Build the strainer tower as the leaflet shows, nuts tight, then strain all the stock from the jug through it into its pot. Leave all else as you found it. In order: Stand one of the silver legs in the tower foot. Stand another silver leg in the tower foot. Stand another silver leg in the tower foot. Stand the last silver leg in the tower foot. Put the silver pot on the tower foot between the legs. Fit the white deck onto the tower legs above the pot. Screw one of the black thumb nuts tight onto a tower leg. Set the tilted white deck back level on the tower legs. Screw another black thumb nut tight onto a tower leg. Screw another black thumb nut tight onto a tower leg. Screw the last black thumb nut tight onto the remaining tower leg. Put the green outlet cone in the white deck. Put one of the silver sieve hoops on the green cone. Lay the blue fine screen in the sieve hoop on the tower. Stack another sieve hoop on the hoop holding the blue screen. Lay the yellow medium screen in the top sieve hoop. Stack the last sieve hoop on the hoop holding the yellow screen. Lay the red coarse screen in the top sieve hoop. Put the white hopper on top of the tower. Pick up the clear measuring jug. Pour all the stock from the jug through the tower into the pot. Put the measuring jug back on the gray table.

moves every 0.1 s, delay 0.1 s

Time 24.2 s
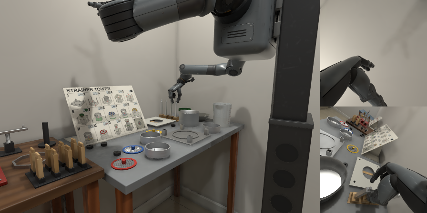C509 R525542582500600500409499458016t517524624i525569625m506544575r487540567e613484539 L426420479400496503497510401096t517513622i529394623m506393625r482393621e474465377

R500514500
R500508500
hold
hold
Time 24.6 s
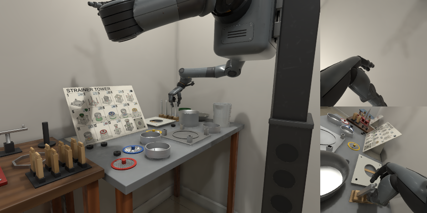C509 R524548583499600500409499458016t517524624i525569625m506544575r487540567e611486538 L426420479400496503497510401096t517513622i529394623m506393625r482393621e474465377

hold
hold
hold
Rt500505500i500495500
hold
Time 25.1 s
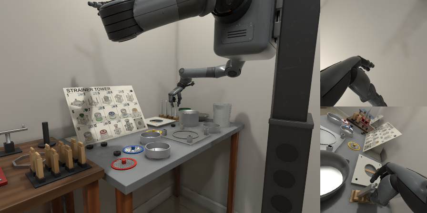C509 R525548583499600500409499458016t517524624i525569625m506544575r487540567e611486538 L426420479400496503497510401096t517513622i529394623m506393625r482393621e474465377

Rt500505500i500495500
Rt500505500i500495500
Rt500504500i500495500
Rt500504500i500495500
